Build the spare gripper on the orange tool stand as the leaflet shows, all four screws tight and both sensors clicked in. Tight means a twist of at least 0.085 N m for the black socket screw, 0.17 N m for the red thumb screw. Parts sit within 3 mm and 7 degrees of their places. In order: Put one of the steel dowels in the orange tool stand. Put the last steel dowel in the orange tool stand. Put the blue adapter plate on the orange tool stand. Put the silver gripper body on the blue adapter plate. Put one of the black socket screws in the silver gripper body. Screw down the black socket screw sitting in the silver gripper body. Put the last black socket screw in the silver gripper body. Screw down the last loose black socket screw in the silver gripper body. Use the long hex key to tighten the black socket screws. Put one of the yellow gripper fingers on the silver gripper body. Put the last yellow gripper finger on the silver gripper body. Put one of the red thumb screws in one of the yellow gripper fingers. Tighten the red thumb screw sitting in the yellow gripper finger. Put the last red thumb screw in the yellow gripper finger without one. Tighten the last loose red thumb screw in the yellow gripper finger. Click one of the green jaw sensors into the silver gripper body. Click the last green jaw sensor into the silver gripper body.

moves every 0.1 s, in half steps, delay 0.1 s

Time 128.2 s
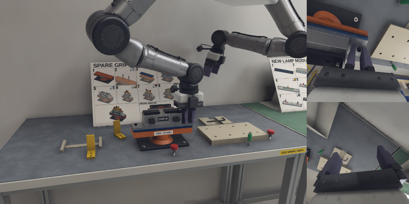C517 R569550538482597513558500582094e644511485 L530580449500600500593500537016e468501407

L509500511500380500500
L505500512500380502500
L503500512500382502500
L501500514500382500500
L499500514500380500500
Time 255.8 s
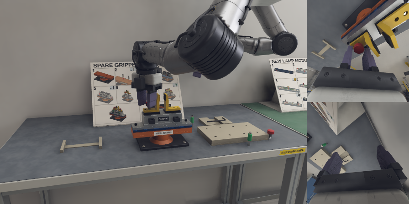C517 R552550532478597505520500598094e642511514 L492561441500600500585500448029e527508367

L494500503500538502500
L489500507500586502500
L491500509500610500500e448468498
L493500511500614500500e448466500
L497500514500614500500e452468502
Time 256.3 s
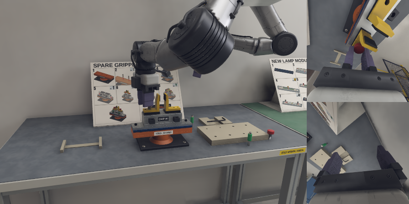C517 R551550532478597505520500598094e642511514 L491561443500600500543500410023e521505367

L499500514500612500500e455470506
L503500512500612500500e459472507
L505500510500604500514e465474507
L503500506500570500507
L502500500500524500500
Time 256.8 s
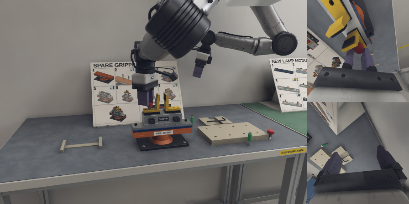C517 R551550533478597505520500598094e642511514 L491561446500600500448500415023e510497368

L499500494498462500500
L497500490500412500500
L497500488500390500500
L499500486500388500500e539526493
L503500488500388500500e539526495
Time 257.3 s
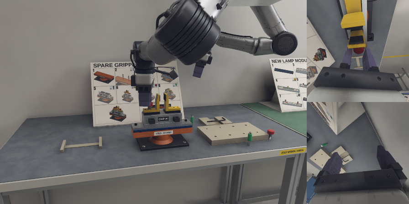C517 R552550533478597505520500598094e642511514 L491561444500600500503500400030e515500368

L505500488500386502500
L509500489500386500500
L509500491500394500470
L507502493500430500500
L502502498500478500500
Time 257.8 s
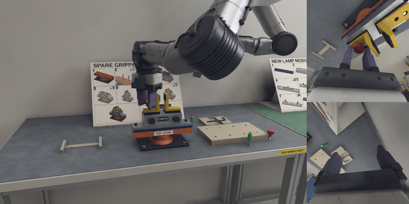C517 R552550532478597505520500598094e642511514 L492561441500600500585500448030e527508368

L496500504500538502500e476486496
L491500507500586502500
L491500509500610500500
L493500511500616500500
L497500512500614500500e451468504
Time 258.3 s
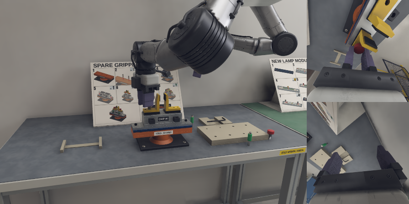C517 R551550532478597505520500598094e642511514 L491561443500600501543500410023e521505367

L499500512500614500500e453466506
L503500512500612500500e457470508
L505500512500606500515
L503500506498570500507
L502500502500524500500
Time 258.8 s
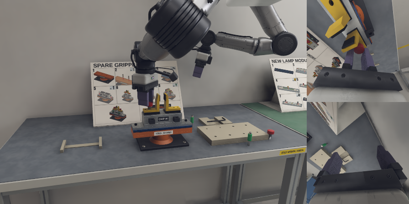C517 R551550533478597505520500598094e642511514 L491561446500600500448500415023e510497368

L499500494500462500500
L497500490500412500500
L497500488500392500500
L499500488500388500500e537524495
L503500486500388500500
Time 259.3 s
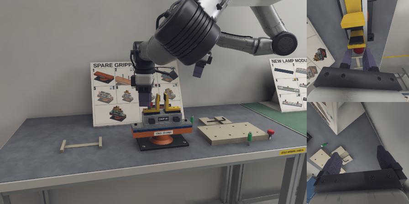C517 R552550533478597505520500598094e642511514 L491561444500600501503500400030e515500368

L505500486498388500500
L509500489498388500500
L509500493500394502470e546530504
L506500495500428502500e530518501
L502500498500476500500
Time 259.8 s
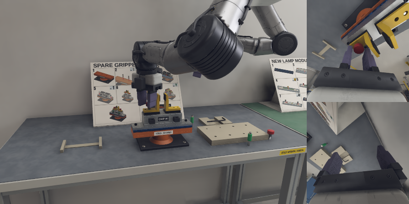C517 R552550533478597505520500598094e642511514 L492561441500600500585500447030e526508367

L494500503500538500500
L491500507500588500500
L491500509500610500500
L493500511500614500500e450466500
L497500512500612500500e452466502
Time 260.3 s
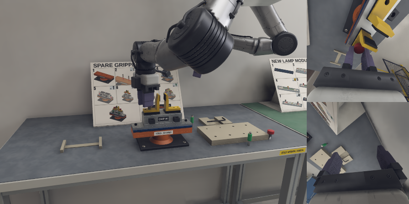C517 R551550532478597505520500598094e642511514 L491561443500600500543500410023e521505367

L499500514500612500500e455470504
L503500512500614500500e459472507
L505500512500606500500e463474507
L503500506500568500500
hold
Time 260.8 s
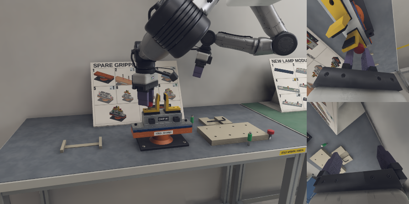C517 R551550533478597505520500598094e642511514 L491561446500600500449500414023e510497369

L500500500500506500500
hold
L500500498
L500500498500502500514
L500500498500506500507
L500500498500500500500
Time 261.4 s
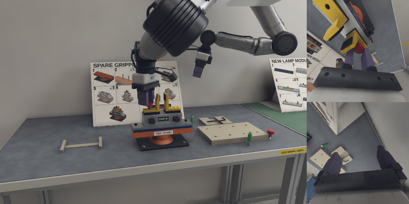C517 R552550533478597505520500598094e642511514 L491561446500600500445500416023e509496369

L499500494500456500500
L497500490500408500500
L499500488500386500500
L499500486500390500470
L499500490500426500500e522514496
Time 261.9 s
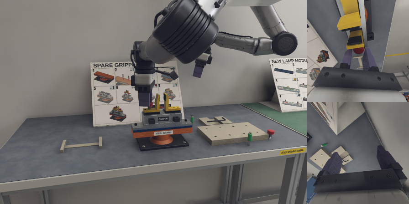C517 R552550533478597505520500598094e642511514 L491561444500600500496500400030e515500368

L498500496500474500500
L498500504500540500500
L497500510500592500500
L501500514500618500500
L505500512500616500500
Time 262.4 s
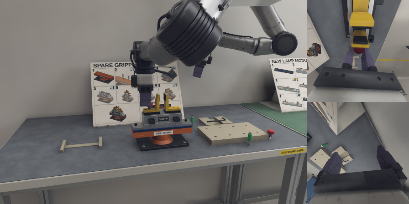C517 R551550533478597505520500598094e642511514 L490561444500600500497500400024e514500368

L505500506500572500500
L502500502500526500500
L500500500500506500500
hold
L500500500500502500515
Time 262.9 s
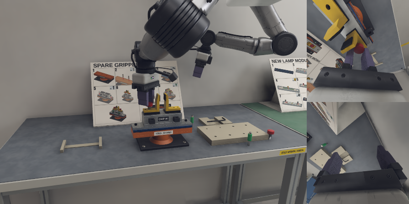C517 R552550533478597505520500598094e642511514 L491561446500600500446500416023e510497369

L500500500500502500507
hold
hold
hold
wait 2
L500496500
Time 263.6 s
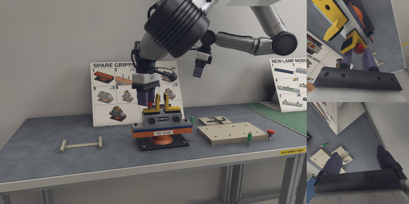C517 R552550532478597505520500598094e642511514 L491561446500600500445500417030e509497369

L500486500
L500466500e489484493
L502448500
L514434499500502500500
L536430503500506500510
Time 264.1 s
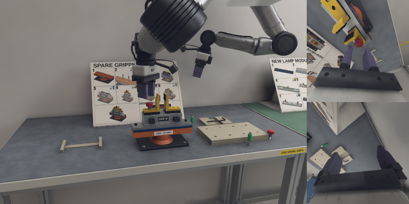C517 R551550532478597505520500598094e642511514 L492553446500600500445500417030e508494367

L566440508500512500500
L592456510500518500500
L613474512498520500500
L623488512498522500500e516530519
L627496515500524498500e520536528
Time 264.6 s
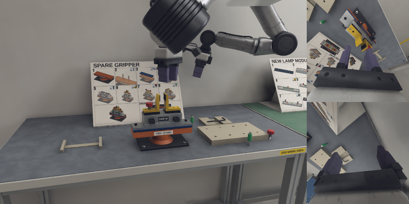C517 R551550532478597505520500598094e642511514 L514540449499600500434500425040e509494366

L625500515500524498500e527544532
L627506515500522500500e535550539
L625512513500522500500e540552544
L621524512500522498500e546552544
L617538512500522498500e553552543
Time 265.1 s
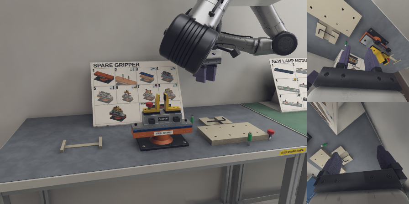C517 R552550533478597505520500598094e642511514 L548542452500600500419500441040e517506376

L615550512500520500500e557546541
L611558511500520500500e557542539
L609562511500520500500e559538539
L609562511500520498500e561534539
L611562513500520498500e563530539
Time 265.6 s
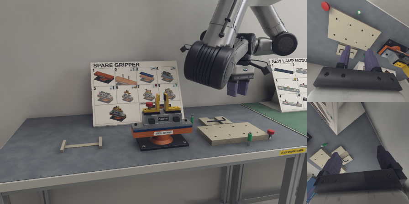C517 R551550532478597505520500598094e642511514 L578557455499600500409499458040e532519387

L609562511500520500500e565528542
L605564511500520500500e563524541
L595564510500518498500e559520537
L570568508500512498500e546514528
L546568504500508500500e532508521
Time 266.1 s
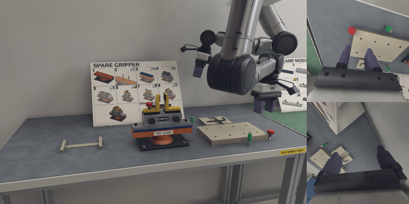C517 R552550533478597505520500598094e642511514 L606574459500600500403500474040e549526398

L522560502
L506546501
L500528500
L498514500
hold
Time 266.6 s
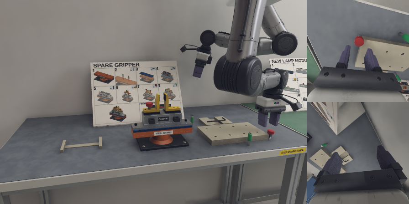C517 R551550532478597505520500598094e642511514 L610587459499600500403499477040e554527401

hold
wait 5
L502502498
L502506494500502498500
L503514490
L503520492
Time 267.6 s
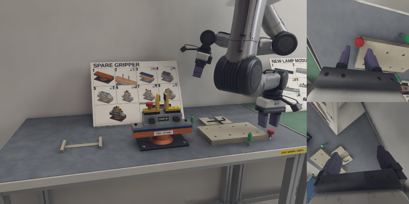C517 R552550533478597505520500598094e642511514 L610588458500600500403500477040e554527401

L502518494
L502514498
L500510500
hold
hold
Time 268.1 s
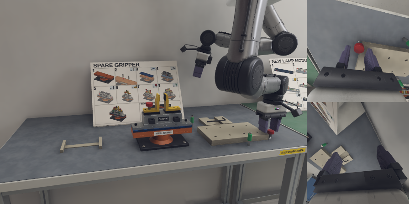C517 R552550532478597505520500598094e642511514 L611592457500600500403500477040e555527400

L500500500500500500460
hold
hold
hold
hold
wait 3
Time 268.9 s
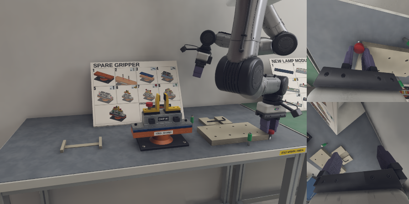C517 R552550532478597505520500598094e642511514 L611592457500600500403500477024e555527400

hold
hold
L500494500
L500488500
L496472500e488498499
L490456499500502500500e480498496
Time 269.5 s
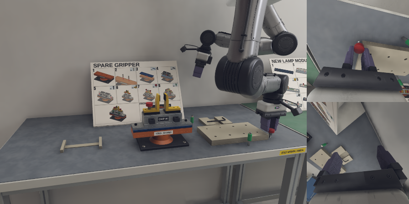C517 R552550532478597505520500598094e642511514 L611590457500600500403500477023e555527400

L470440497500506500500e465494491
L450434496500512500500e449490488
L424432496500518500500e429482488
L406436496500520500500e413476489
L394438497500522500500e405468488
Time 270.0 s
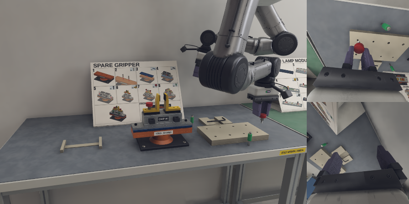C517 R552550533478597505520500598094e642511514 L598573457501600501401501487023e543524398

L392440497500524502500e405460488
L392442495500524502500e405452488
L392444495498524500500e405446486
L388452497498524500500e407438482
L386464496500526500500e410430478
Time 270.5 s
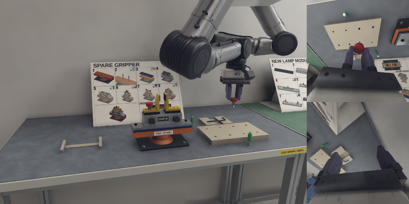C517 R552550532478597505520500598094e642511514 L569557455501600500400501509023e518513394

L382480494500526500500e416424471
L378492494500526500500e424420468
L378496496500526500500e434418468
L380500496500528500500e444422471
L390504497500524500500e458434476
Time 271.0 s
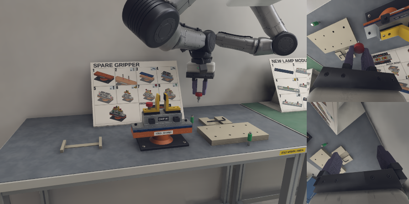C517 R551550532478597505520500598094e642511514 L537553454501600500406501533023e496493386

L406510496500520502500e469448483
L434514496502514502500
L460518499500510500500
L484514499500504500500
L496508502
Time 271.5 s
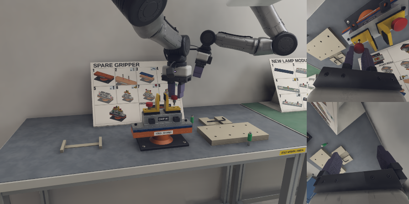C517 R552550532478597505520500598094e642511514 L518557453501600500412501547023e489481382

hold
L500502500
hold
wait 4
L502500498
L502502498
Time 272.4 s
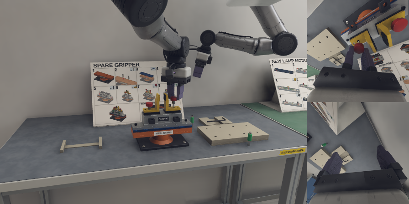C517 R552550532478597505520500598094e642511514 L518558453500600500411500546023e490481382

L502504498
L502506500
L500510500
L500512500
L500512500
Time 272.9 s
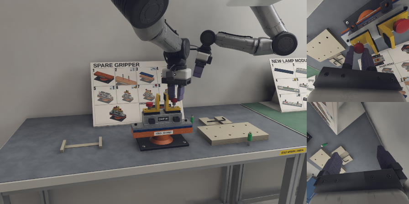C517 R552550533478597505520500598094e642511514 L519559453500600500411500546023e490482382

L500508500
hold
hold
L504502496500538500500
L509502493500576500500
L509500491500590500500e469462534
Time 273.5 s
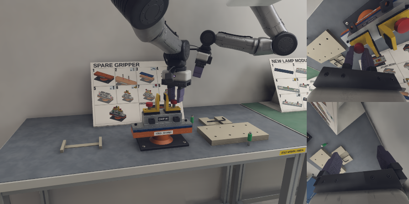C517 R552550532478597505520500598094e642511514 L519560453500600500417500555023e490482383

L507500491500590500500e478472524
L505500488500590500500e492488505
L503500488500590500500e501498492
L501500488500590500500e503498490
L499500488500590500500e501494492
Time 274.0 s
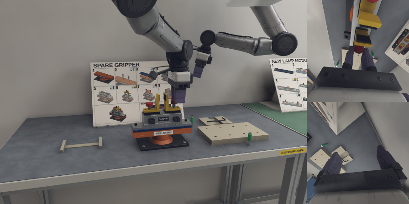C517 R552550533478597505520500598094e642511514 L520560450500600500486500599023e485476387

L497500490500590500500e505500486
L497500490500584500515e501496490
L497500494500556500507e498496496
L498500500500518500500e507508491
L501500506500462500500e528534472
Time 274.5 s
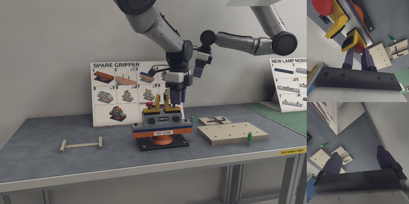C517 R551550532478597505520500598094e642511514 L520561447500600500556500583023e485475385

L505500510500414500500
L505500512500390500500
L501500514500386500500
L497500514500386502500
L495502512500388502500
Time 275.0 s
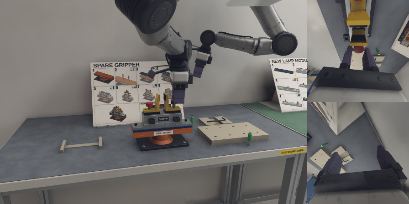C517 R552550533478597505520500598094e642511514 L520560450501600500487500599030e495486377

L493502511500388500500
L491500509500396500470
L494500505500430500500
L498500502500476500500
L502500496500538502500e479484506
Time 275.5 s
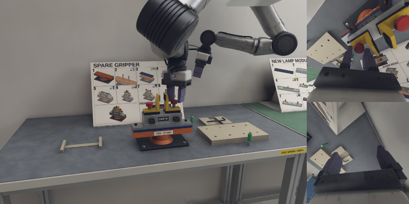C517 R552550533478597505520500598094e642511514 L519560453501600500413501550030e506496374

L509500493500588500500
L509500489500610500500
L507500487500614500500
L503500486500614500500
L501500486500612500500
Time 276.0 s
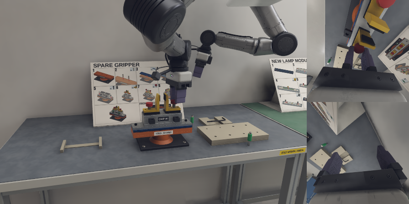C517 R552550532478597505520500598094e642511514 L520561451500600500467500594023e497489376

L497500486500612500500
L495500488500606500515e457448531
L497500492500572500507e470462524
L498500498500524500500
L501500506500462500500
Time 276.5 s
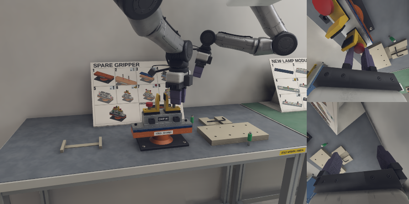C517 R551550532478597505520500598094e642511514 L520561447500600500556500583023e487477382

L505500512500412500500
L505500512500390500500
L501500512500388500500
L497500514500388500500
L495500514500388500500
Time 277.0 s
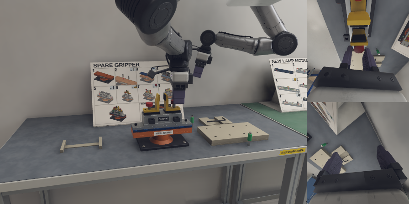C517 R552550532478597505520500598094e642511514 L520560450501600500488500599030e495486377

L493502511500388502500
L491502509498394502470
L494500505500428500500
L498500502500476500500
L502500496500538500500e480482504
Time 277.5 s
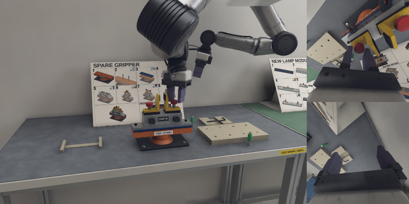C517 R552550533478597505520500598094e642511514 L519561453501600500413501550030e506496374

L508500495500588500500
L509500491500610500500
L507500489500612500500
L505500486500612498500
L503500486500614498500
